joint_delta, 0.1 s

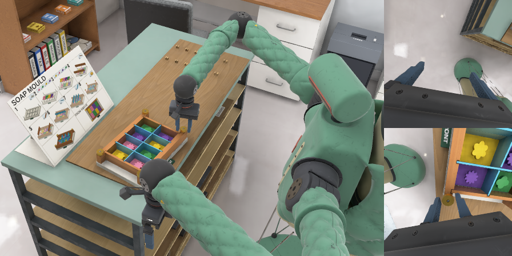R joints 98 40 -93 125 -83 89 166, 592 -67 85, 0 -1 -100, 99 15 0, 35. L joints 24 116 -8 128 119 -89 30, 467 510 263, 0 0 -100, 0 -100 0, 110. Torso joints 513. Base. Camera 202 1159 1289, 20 -70 -68, -95 -32 5

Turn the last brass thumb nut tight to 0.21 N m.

R497501503501498502276500 B500500500
